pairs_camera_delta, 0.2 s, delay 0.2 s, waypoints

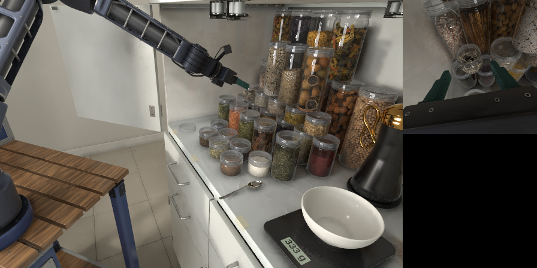R 147 -200 960, 76 24 61, 49 40 -77, 79. Camera 453, 0 -89 -46

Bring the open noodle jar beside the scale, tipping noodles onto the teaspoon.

position x=+4 y=+2 z=+4 rotation rx=+0.1 ry=-0.1 rz=-0.1
